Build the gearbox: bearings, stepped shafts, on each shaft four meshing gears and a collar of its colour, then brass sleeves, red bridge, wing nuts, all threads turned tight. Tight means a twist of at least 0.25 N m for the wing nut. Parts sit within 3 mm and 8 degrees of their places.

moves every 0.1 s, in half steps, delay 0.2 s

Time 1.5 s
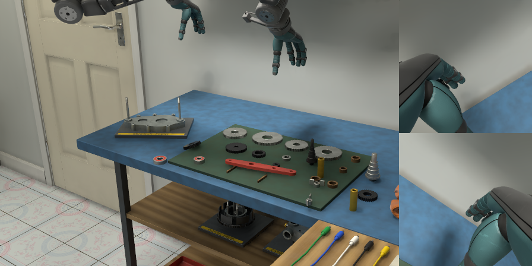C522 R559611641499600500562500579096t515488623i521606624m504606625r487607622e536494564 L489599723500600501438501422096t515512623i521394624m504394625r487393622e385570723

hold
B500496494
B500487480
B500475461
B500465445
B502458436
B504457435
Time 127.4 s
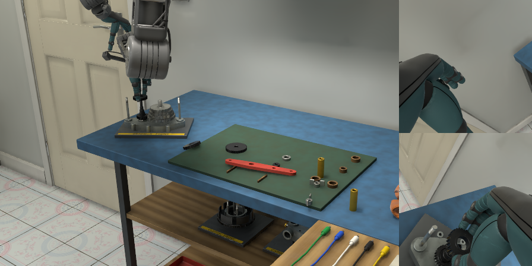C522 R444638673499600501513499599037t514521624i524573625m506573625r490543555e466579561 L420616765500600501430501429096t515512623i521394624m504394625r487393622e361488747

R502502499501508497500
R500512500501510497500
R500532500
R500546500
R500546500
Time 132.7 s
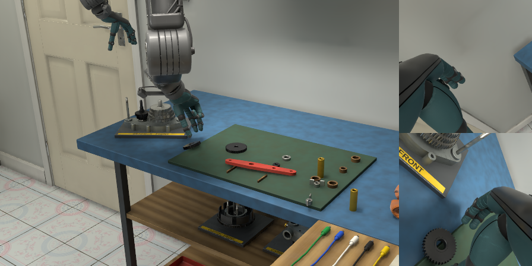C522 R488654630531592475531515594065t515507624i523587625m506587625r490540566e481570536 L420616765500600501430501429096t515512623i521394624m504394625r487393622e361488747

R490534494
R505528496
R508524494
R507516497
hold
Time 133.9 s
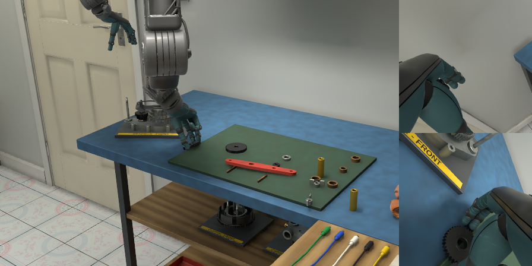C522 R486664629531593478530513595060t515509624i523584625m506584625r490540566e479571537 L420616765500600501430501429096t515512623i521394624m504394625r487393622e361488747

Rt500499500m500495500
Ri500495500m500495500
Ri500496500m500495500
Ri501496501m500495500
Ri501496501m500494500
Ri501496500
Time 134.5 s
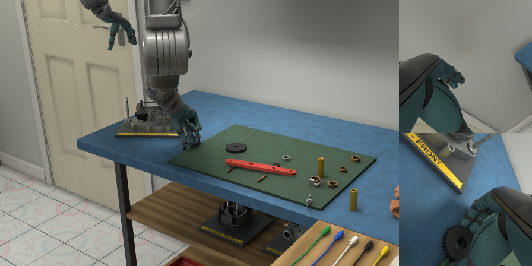C522 R486664629531593480529511595053t515510624i523578625m507578626r490540566e479571537 L420616765500600501430501429096t515512623i521394624m504394625r487393622e361488747

Ri500499500m499493499
Rm499493499
Rm499493499
hold
Rt500501500m499498499
Rt501511499i500495499m499493497r500500499
Rt501521497i500490498m499488496r500500497
R501504493t502527495i499486497m499484495
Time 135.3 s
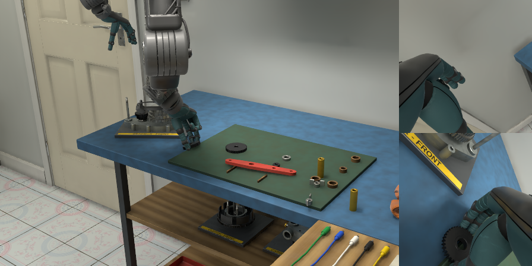C522 R486664629531593480529511595051t515510624i523576626m507576626r490540566e479571537 L420616765500600501430501429096t515512623i521394624m504394625r487393622e361488747

Rr500500497
Rt502526495i499484497m499483495r500500497
hold
Rr500500497
Ri499485497r500501497
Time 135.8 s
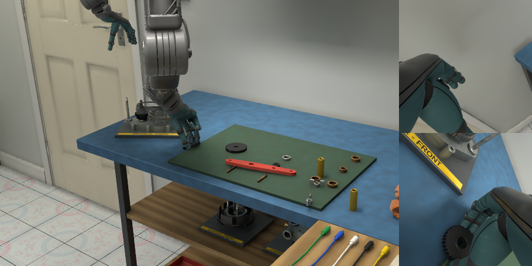C522 R486664629531593480529511595046t515514624i523575625m507575626r490540562e479571537 L420616765500600501430501429096t515512623i521394624m504394625r487393622e361488747

R500488491
R500460491r500501497
R499428498499500503500
R492408511503498505500
R473402528507496510500m500486496r500501499e512486483
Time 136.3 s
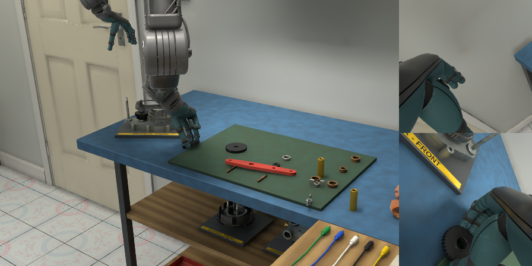C522 R486661628531593479529512595045t515513624i524574625m506573625r490541558e479570536 L420616765500600501430501429096t515512623i521394624m504394625r487393622e361488747

R452410549510494513500e501500502
R436422570511492515500e487516524
R424436583512492516500
R421442586512492516500
R421448586512492516500
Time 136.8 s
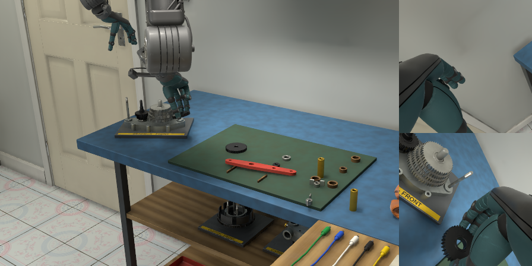C522 R478639637524596486524508597045t515513624i524574625m506573626r490542556e480568534 L420616765500600501430501429096t515512623i521394624m504394625r487393622e361488747

R421448586512492516500
R421450586512492516500
R421464586511492519500e468524568
R423488585510492517500e472520571
R440518569510494515500e482514555
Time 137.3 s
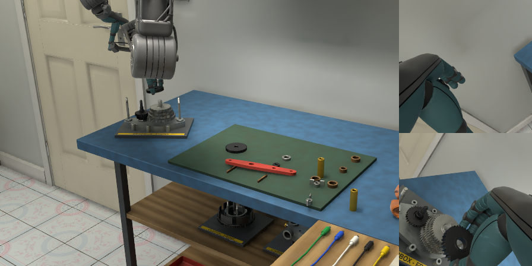C522 R457626659511599498517500599045t515513624i524574625m506573626r490542556e470575548 L420616765500600501430501429096t515512623i521394624m504394625r487393622e361488747

R464550537507496510500
R491566509504498505500
R502566499
R502546499501500502500
R500522500
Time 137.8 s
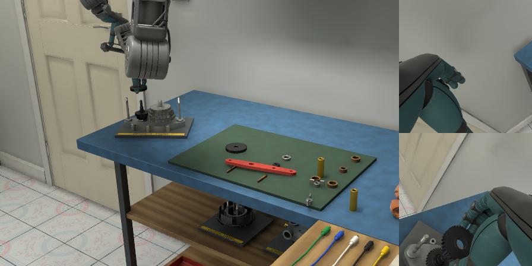C522 R444632673500600504513496599045t515513624i524574625m506573626r490542556e466579559 L420616765500600501430501429096t515512623i521394624m504394625r487393622e361488747

hold
hold
R503504501499496498500
R505506502496494497500
hold
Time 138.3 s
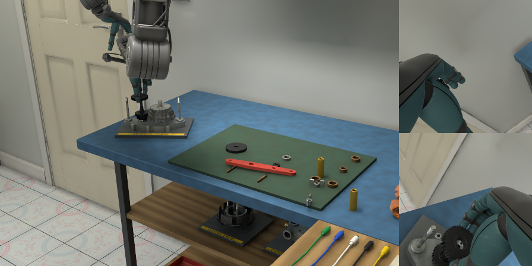C522 R444638673499600505513495599045t515513624i524574625m506573626r490542556e467579559 L420616765500600501430501429096t515512623i521394624m504394625r487393622e361488747

R501502502499498498500
R498518501
R500534500
R500538500
R500530500
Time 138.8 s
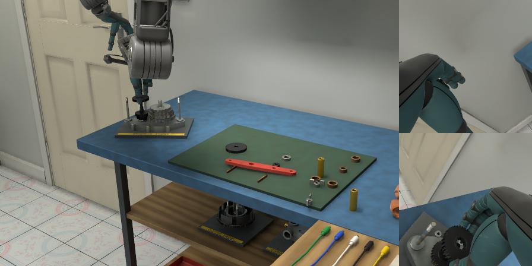C522 R445640673501600503510497599045t515513624i524574625m506573626r490542556e468579561 L420616765500600501430501429096t515512623i521394624m504394625r487393622e361488747

R500522500
R500518500
R500518500
R500516500
R500512500
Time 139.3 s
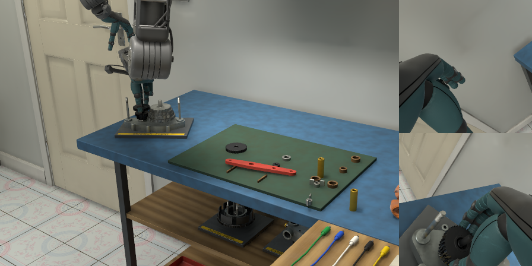C522 R445647673501600503510496599045t515513624i524574625m506573626r490542556e467579562 L420616765500600501430501429096t515512623i521394624m504394625r487393622e361488747

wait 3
Rt501514498i499493499m500493498
Rt500499500i500499500m500499500
Rt500498500i500502500m500502500
Rt500497500i500504500m500504500
Rt500492500i500511500m500514500r500499502
Rt500487500i500515500m500518499r500499505
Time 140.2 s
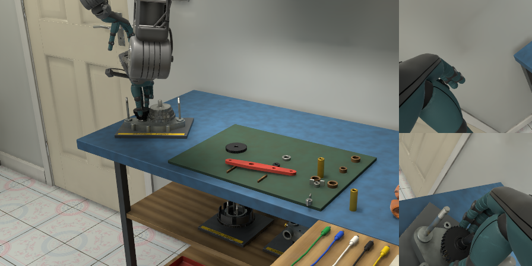C522 R445650673501600503510496599049t515510624i524575625m507574626r490542556e467579563 L420616765500600501430501429096t515512623i521394624m504394625r487393622e361488747

Rt500493500m500513499r500498506
Rt500499500i500506500m500505499r500498506
Ri500501500r500499505
hold
hold
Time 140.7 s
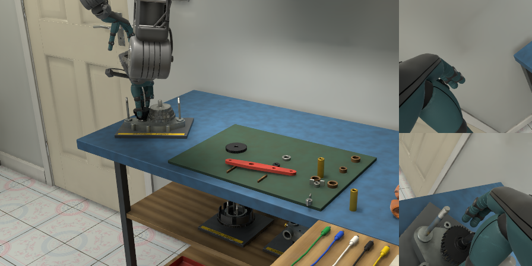C522 R445650673501600503510496599075t515501624i524591625m507592625r490540562e467579563 L420616765500600501430501429096t515512623i521394624m504394625r487393622e361488747

Rr500500501
R500484500
R500454500
R500426500e507498488
R500410500
R508404494
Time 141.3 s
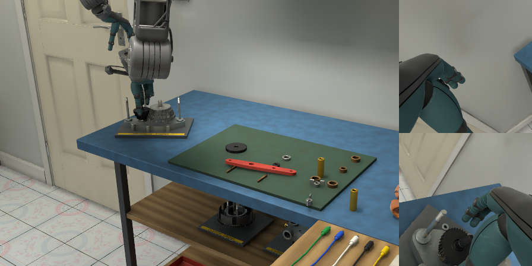C522 R445646673501600504510496599073t515502624i524591625m507591625r490540566e467579562 L420616765500600501430501429096t515512623i521394624m504394625r487393622e361488747

R523406483498502501500
R553432462498504501500
R586470444498506501500
R607506427497506499500
R612526424497506499500e579468425
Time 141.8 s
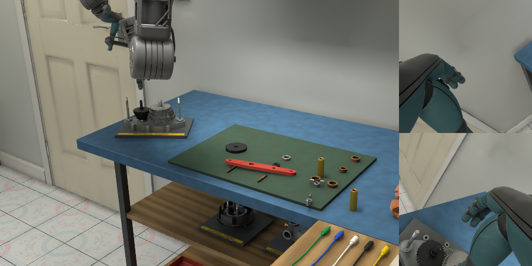C522 R450624670501600503511497599073t515502624i524591625m507591625r490540566e470578556 L420616765500600501430501429096t515512623i521394624m504394625r487393622e361488747

R611532425500506500500e580460427
R612534427500506500500e577454430
R610534424498506501500
R611536425498506501500
R612536424498506501500
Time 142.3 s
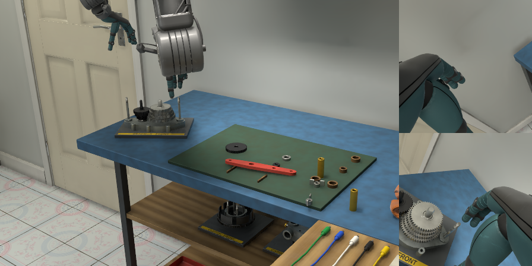C522 R477629651501600502516498599073t515502624i524591625m507591625r490540566e489570537 L420616765500600501430501429096t515512623i521394624m504394625r487393622e361488747

R612534424497506499500
R610534424499506498500
R608534424500506500500
R603542429498506501500
R598554436498506501500
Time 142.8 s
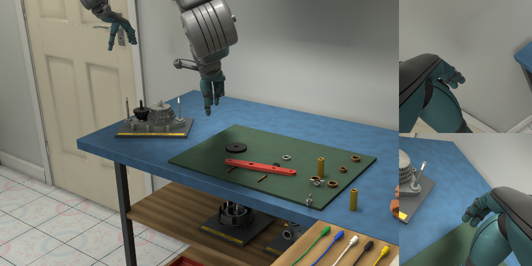C522 R505638632501600501521499598073t515502624i524591625m507591625r490540566e505555524 L420616765500600501430501429096t515512623i521394624m504394625r487393622e361488747

R571564453
R536566474500502500500
R510550493500502500500
R498526501
hold
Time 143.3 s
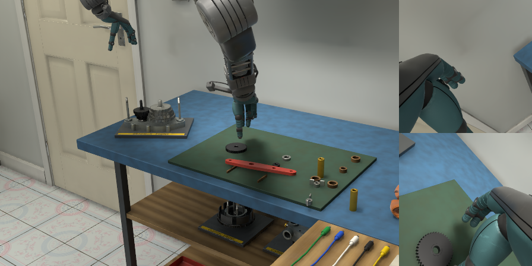C522 R525651618500600500525500597073t515502624i524591625m507591625r490540566e512548523 L420616765500600501430501429096t515512623i521394624m504394625r487393622e361488747

hold
R500500500
R498502501
R485514501
R471526500
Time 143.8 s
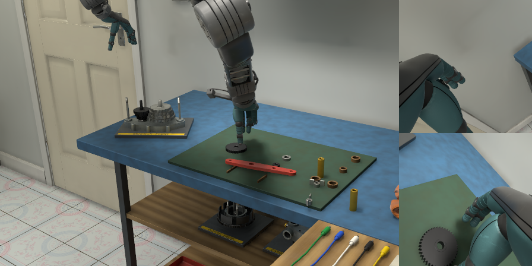C522 R525655618500600500525500597073t515502624i524591625m507591625r490540566e511550524 L420616765500600501430501429096t515512623i521394624m504394625r487393622e361488747

R469532499
R482530500
R496528500
R496526502
R498516501
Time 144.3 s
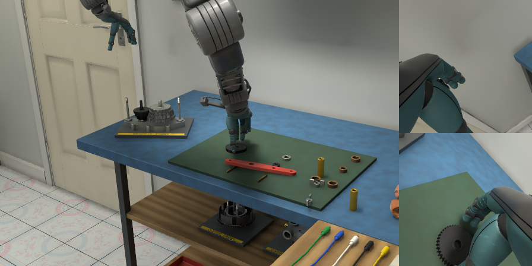C522 R520661618500600500525500597073t515502624i524591625m507591625r490540566e506555525 L420616765500600501430501429096t515512623i521394624m504394625r487393622e361488747

hold
Rm500501501
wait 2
Rt500505500i500495500m500495501
hold
Rt500505500i500495500
Rt500505500i500495500m500495500
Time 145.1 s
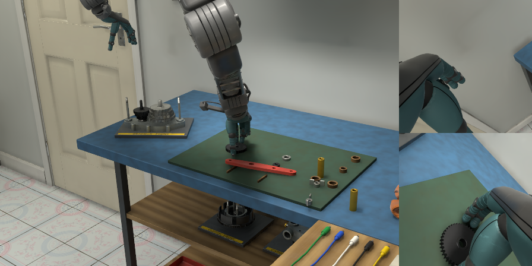C522 R520663619500600501525499597072t515503624i524590625m506590625r490540566e505556527 L420616765500600501430501429096t515512623i521394624m504394625r487393622e361488747

Rt500505500i500495500m500495500
Rt500505500i500495500m500499500
Rt500500501i500495500
Rt500499500i500495500
Rt500506500i500497500m500497500
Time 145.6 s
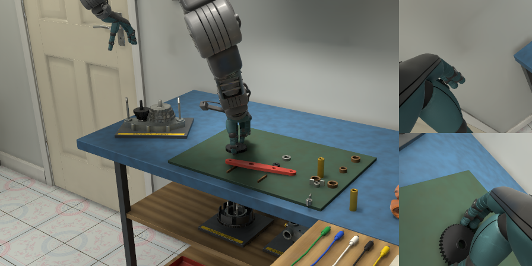C522 R520663619500600501525499597062t515508624i524581625m507589625r490540566e505557527 L420616765500600501430501429096t515512623i521394624m504394625r487393622e361488747

Rt501517498i499494499m500492499r500501498
Rt502527496i499489498m499488498r500500497
Rt502527496i499486498m499488498
Rt502526496i498481498m500490499r500500497
R499504498500500500500t502526496i498480498m500490499r500500497
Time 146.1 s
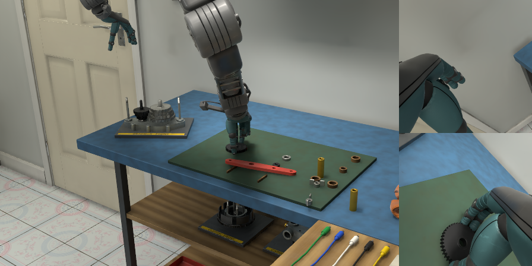C522 R520663618500600501525499597055t515512624i524582625m506582624r490540563e505556527 L420616765500600501430501429096t515512623i521394624m504394625r487393622e361488747

Rt502527495i498480497
Rr500500497
hold
R500500496
R500476496r500501498
R497448499
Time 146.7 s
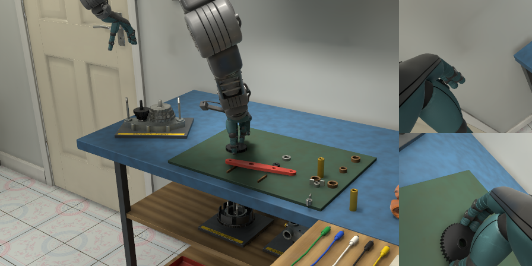C522 R520663619500600501526499597054t515512624i524581626m506581625r490540559e505556527 L420616765500600501430501429096t515512623i521394624m504394625r487393622e361488747

R484418512500498500500
R465406528r500501499e509470476
R437414545500496500500
R418432561500496500500
R402450569501494502500
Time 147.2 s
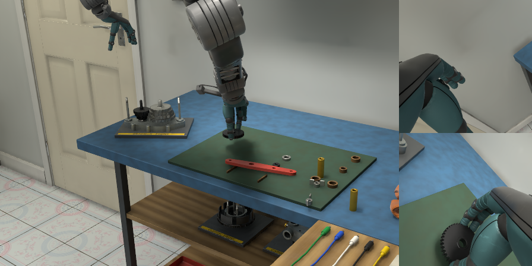C522 R517649620500600500525500597054t514512624i524580626m506581625r490542557e507551522 L420616765500600501430501429096t515512623i521394624m504394625r487393622e361488747

R397458573
R399462572500494500500
R400462574
R400462574500494500500
R399462572
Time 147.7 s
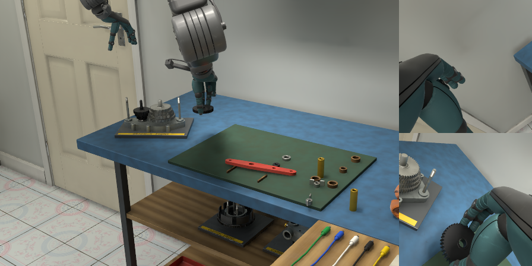C522 R494636637499600501521500598054t514512624i524580626m506581625r490542556e497560527 L420616765500600501430501429096t515512623i521394624m504394625r487393622e361488747

R399462572503494501500r500501499
R399462572
R399464572500496500500e435536573
R397468571500496500500
R399484572500494500500
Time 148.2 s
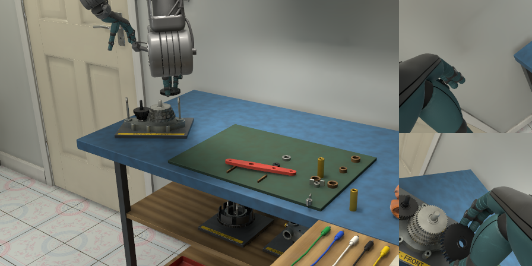C522 R469627656500600502517499599054t514512624i524580626m506581625r490543556e480573541 L420616765500600501430501429096t515512623i521394624m504394625r487393622e361488747

R407508566501494502500
R437538545
R471562523
R495568503
R502558499
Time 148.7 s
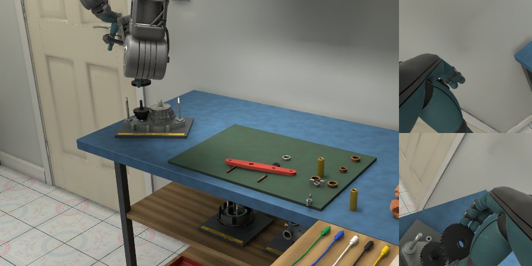C522 R445626672499600501513499599054t514512624i524580626m506581625r490543555e465578559 L420616765500600501430501429096t515512623i521394624m504394625r487393622e361488747

R502534499
hold
hold
hold
R498500501499494498500
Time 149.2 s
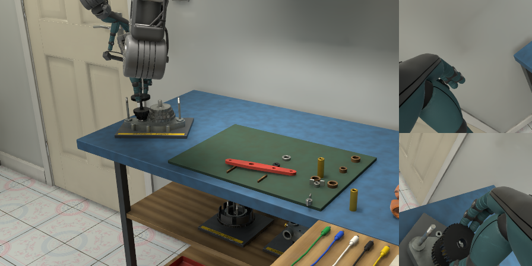C522 R445637673499600502513499599054t514512624i524580626m506581625r490543555e465578560 L420616765500600501430501429096t515512623i521394624m504394625r487393622e361488747

R498502501501490497500
R498508501
R500512500
R500514500
R501514502500500500500t504528495
R500516500
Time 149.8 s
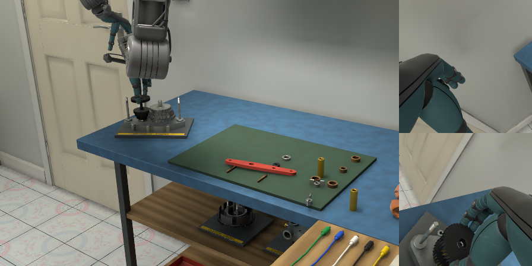C522 R444639672500600502508498600054t514512624i524580626m506581625r490543555e466579560 L420616765500600501430501429096t515512623i521394624m504394625r487393622e361488747

R500516500
R500516500
R501516502
R500516500
R500514500
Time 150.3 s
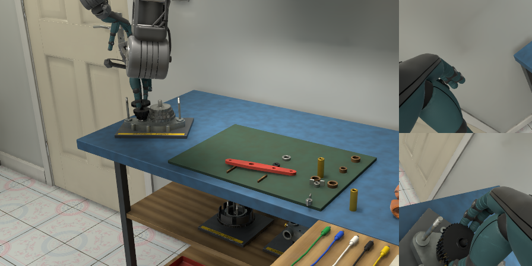C522 R444643673500600502508498600054t516512624i524580626m506581625r490543555e466579561 L420616765500600501430501429096t515512623i521394624m504394625r487393622e361488747

R499510498
hold
hold
R500500500t501521497i498486498m501493498
Rt500507500i499495500m500498500
Rt500499500i500501500m500501500
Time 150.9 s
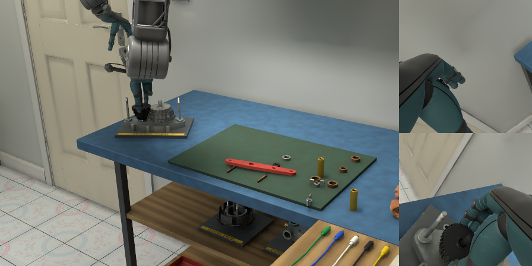C522 R444646673500600502508498600054t515512624i524580626m506581625r490543555e466579562 L420616765500600501430501429096t515512623i521394624m504394625r487393622e361488747

Rt500497500i500503500m500503500
Rt500496500i500505500m500505500
Rt500491500i500510500m500511500r500498504
Rt500493500i500508500m500507500r500499505
Rt500496500i500504500r500500507
Rr500499506
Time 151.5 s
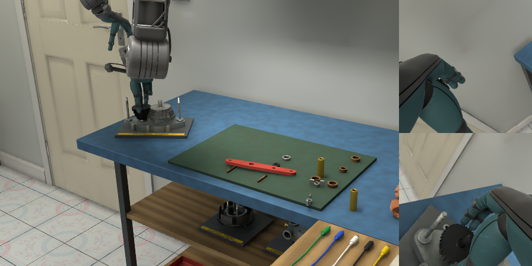C522 R444646673500600502508498600066t515506625i524587626m506587625r490543556e466579562 L420616765500600501430501429096t515512623i521394624m504394625r487393622e361488747

Rt500501500r500499505
R500496500r500498503
R500472500e507502497
R498442501
R500420500
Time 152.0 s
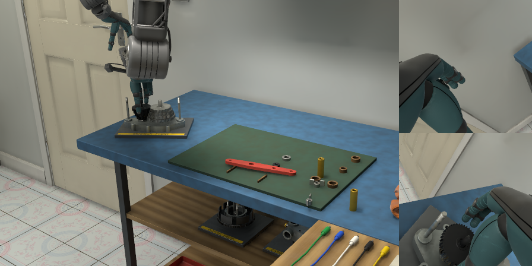C522 R444646673500600502508498600073t515502625i524591626m506591625r490541565e466579562 L420616765500600501430501429096t515512623i521394624m504394625r487393622e361488747

R498412501
R500420500
R500436500
R500462500
hold
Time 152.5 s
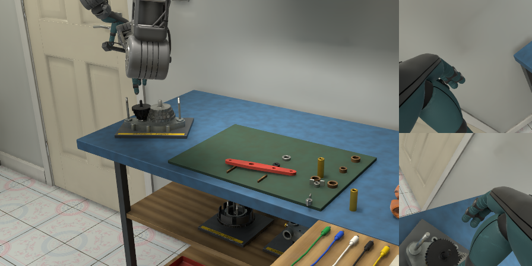C522 R444628673500600502508498600073t515503625i524591626m506591625r490540566e466579560 L420616765500600501430501429096t515512623i521394624m504394625r487393622e361488747

hold
hold
Ri500501500m500499500
R500500500t500496500i498504500m499488498
Rt500491500i495510500m499468483
Rt500487499i493512498m500457461
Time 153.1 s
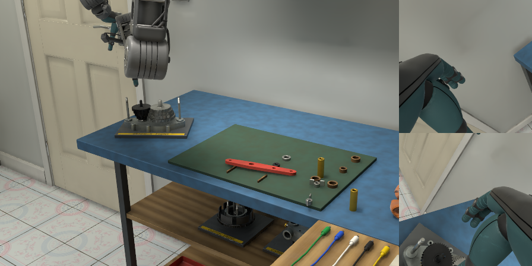C522 R444623673500600502508498600073t515503625i524591626m506590625r490540566e466579560 L420616765500600501430501429096t515512623i521394624m504394625r487393622e361488747

Rt500489498i493509497m501468455
Ri496504498m501485468
hold
Rm500499495
Rm500500498
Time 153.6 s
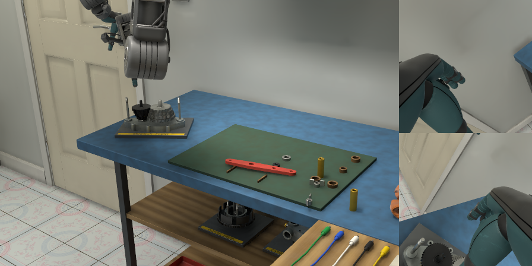C522 R444623673500600502508498600069t515488623i515601625m506544577r490540566e466579560 L420616765500600501430501429096t515512623i521394624m504394625r487393622e361488747

hold
Rt500502501i500499500
R515498490500496500500t500516501i500488500
R537494476500492500500t500517499i500489500
R570498456500488500500
R592510443498484501500t501508493i500492488
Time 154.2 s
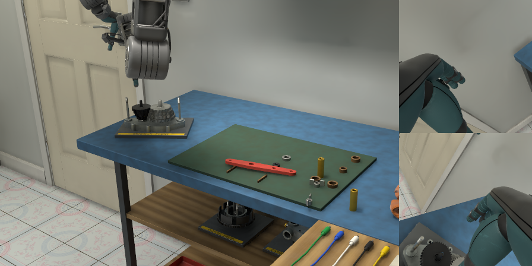C522 R446623672500600502507498600057t515497625i515593627m506544574r490540566e466579559 L420616765500600501430501429096t515512623i521394624m504394625r487393622e361488747

R608522433498480501500t501510486i501488482e617472438
R611526432500480500500t501510486i501490484e623460437
R611526430500480500500t501511489i501491492
R609528431500480500500t499502498i500499499
R610528432498480501500t500509497i501492498m500500498r500501498
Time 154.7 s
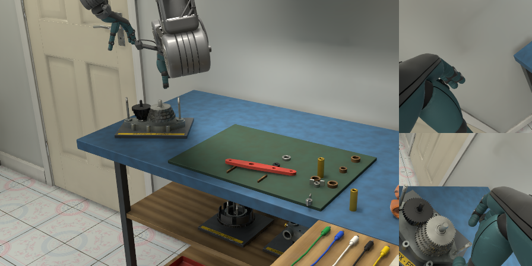C522 R470627656500600502492498600030t516515609i516577608m506544574r490540566e490573545 L420616765500600501430501429096t515512623i521394624m504394625r487393622e361488747

R610528432498482501500t500503499i500497499m501500500r500501500
R610528432498480501500t501508497i501492498m500500498r500500498
R609528431500480500500t500499499i500499500m500500501r500500501
R609528431500480500500t500504499i501494499m500500498r500500499
R608528429498480501500t500498501i499504501m500500501r500500502
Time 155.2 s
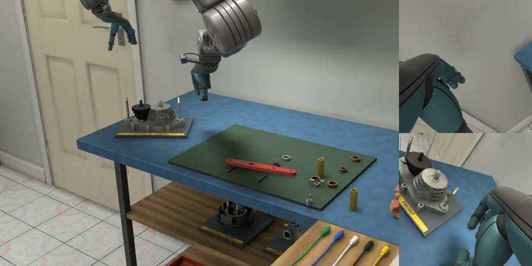C522 R495633641500600501476499597019t516523606i517570607m506544573r490541565e516556533 L420616765500600501430501429096t515512623i521394624m504394625r487393622e361488747

R609528431499480503500m500500501
R610526432499482503500
R607526432501482502500
R605526432500480500500
R608526433500478500500
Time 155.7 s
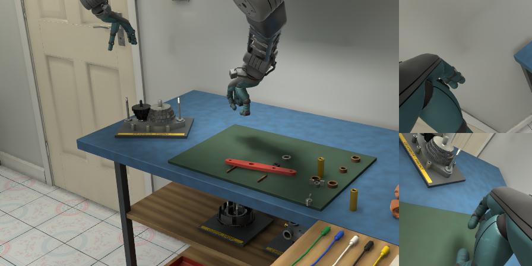C522 R526641621500600500459500591020t517522606i517572607m506543574r490540566e530539530 L420616765500600501430501429096t515512623i521394624m504394625r487393622e361488747

R608526433500478500500
R604532435500480500500
R597542438500482500500
R572550455500484500500
R538556478500490500500
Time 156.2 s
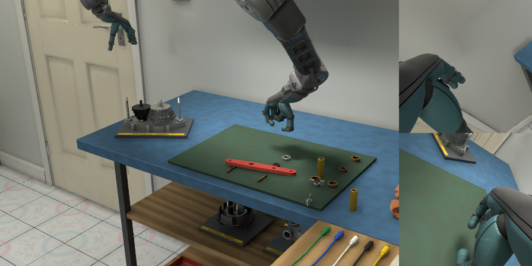C522 R553648604500600500444500583020t517522606i517572607m506544574r490540566e531539532 L420616765500600501430501429096t515512623i521394624m504394625r487393622e361488747

R512544492
R502524499
hold
hold
hold
